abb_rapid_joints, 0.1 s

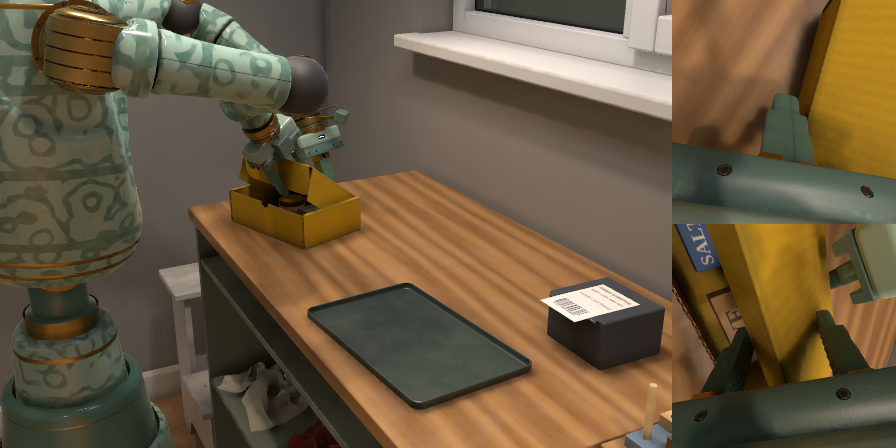R joints 81 7 -102 95 68 -85 19, 482 57 112, 50 14 -86, 83 22 52, 57. L joints 95 15 -133 64 -60 39 125, 585 92 63, 15 -35 -93, -96 -29 -4, 0. Torso joints 381. Base. Camera -186 -1369 605, 44 83 -35, 88 -48 -3
T_ROB_R: MoveAbsJ [81.0,7.0,-102.2,94.7,67.7,-85.4,19.4], vmax, fine, tool0;
T_ROB_R: g_MoveTo 56.5;
T_ROB_L: MoveAbsJ [95.3,14.5,-133.1,63.6,-59.9,38.9,124.6], vmax, fine, tool0;
T_ROB_L: g_MoveTo 0.0;
Set_torso [381.4];
Set_base [0.0,0.0,0.0];

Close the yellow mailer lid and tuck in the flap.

T_ROB_R: MoveAbsJ [80.6,7.3,-102.8,96.2,67.1,-86.2,21.0], vmax, fine, tool0;
T_ROB_R: g_MoveTo 49.0;
T_ROB_L: g_MoveTo 0.3;
Set_base [0.0,0.1,0.0];
